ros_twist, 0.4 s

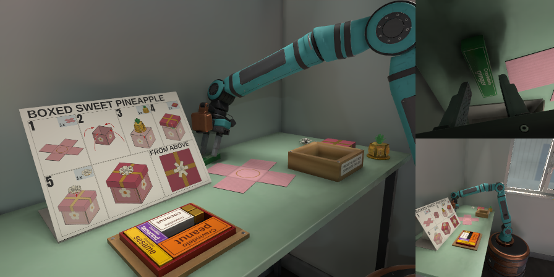R 730 289 38, -13 42 -90, -96 -28 0, 40. Camera -58 865 335, 78 -57 -24, -60 -80 -5

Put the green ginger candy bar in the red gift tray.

twist: {linear: {x: -0.001, y: 0.002, z: -0.006}, angular: {x: 0.00, y: -0.01, z: 0.00}}
gripper: {position: 0.039}
